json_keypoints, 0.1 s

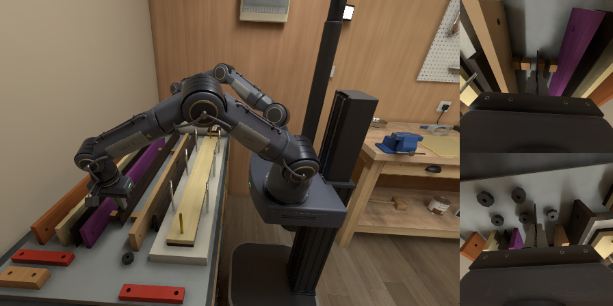R 590 -418 97, 0 26 -97, -100 2 1, 2. L 601 253 98, -1 -26 -97, 100 -2 0, 2. Base. Camera 255 778 590, 2 -88 -47, -100 -4 4
{"right": {"points": [590.5, -448.8, 212.6, 601.6, -418.0, 96.6, 579.2, -417.6, 96.7]}, "left": {"points": [602.0, 284.4, 213.5, 612.3, 252.9, 97.6, 590.0, 253.3, 97.7]}, "base": [0.0, 0.0, 0.000]}

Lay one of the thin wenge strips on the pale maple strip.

{"right": {"points": [589.6, -448.7, 257.6, 599.5, -417.9, 141.6, 579.5, -417.6, 141.7]}, "left": {"points": [600.6, 284.6, 257.8, 610.1, 253.1, 142.0, 590.1, 253.5, 142.0]}, "base": [0.1, 0.0, 0.000]}
